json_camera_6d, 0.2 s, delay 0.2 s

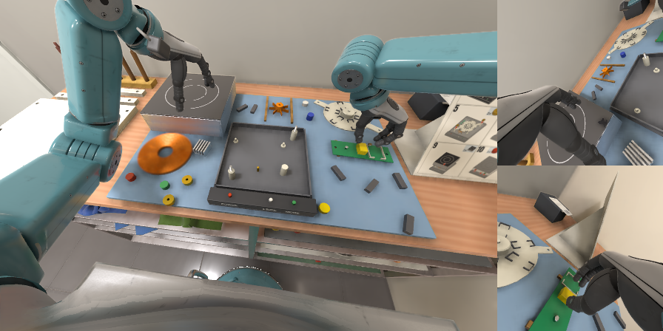R 321 -70 441, 12 59 80, 98 7 -20, 29, tips 15 25 125, 24 69 125, 7 69 125. L -132 -178 411, 0 57 82, -46 73 -50, 96, tips 15 12 123, 24 -106 124, 6 -106 125. Base. Camera 389, 0 -57 -82
{"right": {"position": [0.321, -0.070, 0.441], "rotation": [0.176, -0.808, 0.563, 0.977, 0.075, -0.198], "gripper": 0.029, "thumb": [0.015, 0.025, 0.125], "index": [0.024, 0.069, 0.125], "middle": [0.007, 0.069, 0.125]}, "left": {"position": [-0.132, -0.178, 0.411], "rotation": [0.886, 0.382, -0.262, -0.463, 0.728, -0.505], "gripper": 0.096, "thumb": [0.015, 0.012, 0.123], "index": [0.024, -0.106, 0.124], "middle": [0.006, -0.106, 0.125]}, "base": [0.000, 0.000, 0.000]}

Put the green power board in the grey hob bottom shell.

{"right": {"position": [0.320, -0.054, 0.462], "rotation": [0.175, -0.807, 0.564, 0.977, 0.073, -0.199], "gripper": 0.022, "thumb": [0.015, 0.030, 0.125], "index": [0.024, 0.066, 0.125], "middle": [0.007, 0.065, 0.125]}, "left": {"position": [-0.132, -0.178, 0.411], "rotation": [0.886, 0.382, -0.262, -0.463, 0.728, -0.505], "gripper": 0.096, "thumb": [0.015, 0.012, 0.123], "index": [0.024, -0.105, 0.124], "middle": [0.006, -0.106, 0.125]}, "base": [0.000, 0.000, 0.000]}
